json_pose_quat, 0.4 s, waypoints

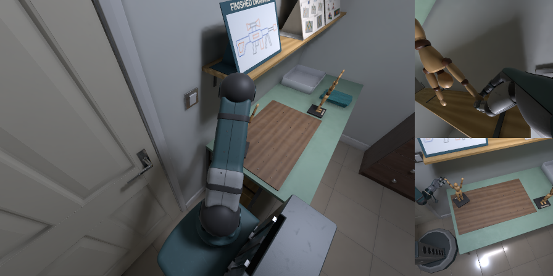R 312 -444 350, -8 -90 42, 99 -12 -6, 2, tips 17 34 124, 17 57 125, 7 45 63. Base. Head -46 49. Camera -5 117 874, 46 -47 -75, -72 -70 0
{"arm": {"position": [0.312, -0.444, 0.350], "rotation": [0.546, 0.385, 0.376, -0.643], "gripper": 0.002, "thumb": [0.017, 0.034, 0.124], "index": [0.017, 0.057, 0.125], "middle": [0.007, 0.045, 0.063]}, "base": [0.000, 0.000, 0.000], "head": [-0.799, 0.850]}

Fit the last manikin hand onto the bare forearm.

{"arm": {"position": [0.319, -0.446, 0.349], "rotation": [0.537, 0.379, 0.388, -0.646], "gripper": 0.000, "thumb": [0.018, 0.043, 0.121], "index": [0.018, 0.047, 0.122], "middle": [0.007, 0.044, 0.063]}, "head": [-0.797, 0.850]}
